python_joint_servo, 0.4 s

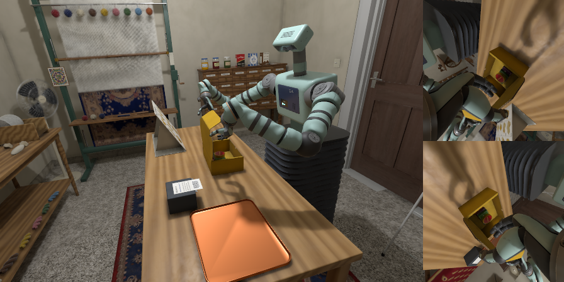R joints 48 44 -7 100 127 -114 -98, 544 -179 227, 69 52 -50, -72 47 -51, 40, tips 13 13 104, 17 65 105, 3 66 105. L joints 56 48 -20 92 130 -105 -109, 561 149 225, 63 -59 -51, 77 39 50, 40, tips 13 -13 104, 17 -65 105, 4 -65 105. Torso joints 217. Base. Camera 788 999 576, -22 -90 -39, -96 26 -6
right.servo_j([0.844, 0.762, -0.130, 1.744, 2.208, -1.988, -1.708])
right.gripper.move(0.040)
right.move_thumb(0.013, 0.013, 0.104)
right.move_index(0.017, 0.065, 0.105)
right.move_middle(0.003, 0.066, 0.105)
left.servo_j([0.984, 0.830, -0.356, 1.613, 2.267, -1.827, -1.897])
left.gripper.move(0.040)
left.move_thumb(0.013, -0.013, 0.104)
left.move_index(0.017, -0.065, 0.105)
left.move_middle(0.004, -0.065, 0.105)
torso.move(0.217)
base.move(0.000, 0.000, 0.000)

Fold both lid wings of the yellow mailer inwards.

right.servo_j([0.857, 0.731, -0.141, 1.706, 2.176, -1.986, -1.730])
left.servo_j([1.002, 0.796, -0.371, 1.572, 2.238, -1.823, -1.914])
left.gripper.move(0.039)
left.move_middle(0.004, -0.064, 0.105)
